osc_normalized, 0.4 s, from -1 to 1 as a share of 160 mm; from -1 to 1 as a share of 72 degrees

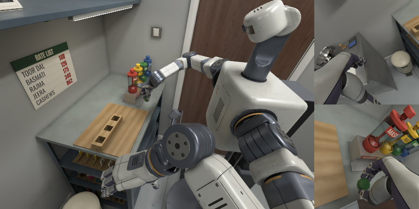R 453 -366 973, -6 -1 -100, 61 -79 -3, 22, tips 15 27 124, 25 63 125, 7 64 125, -10 42 56, -22 42 51. L 400 310 1185, 0 0 -100, -100 0 0, 96, tips 15 12 123, 21 -106 124, 4 -106 125, -13 -107 122, -28 -104 102. Base. Camera 350 499 1589, 2 -79 -61, -99 -9 7

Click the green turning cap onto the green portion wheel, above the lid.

[0.047, -0.408, 0.394, 0.006, 0.057, 0.125, 0.84, 0.000, 0.000, 0.000, 0.000, 0.000, 0.000, 0.000, 0.000, 0.000, 0.000, 0.000, 0.000, 0.000, 0.000, 0.000, 0.000, 0.000, 0.000, 0.000, 0.000, 0.000, -1.00, 0.000, 0.000, 0.000, 0.000, 0.000, 0.000, 0.000, 0.000, 0.000, 0.000, 0.000, 0.000, 0.000, 0.000, 0.000, 0.000, 0.000, 0.000]
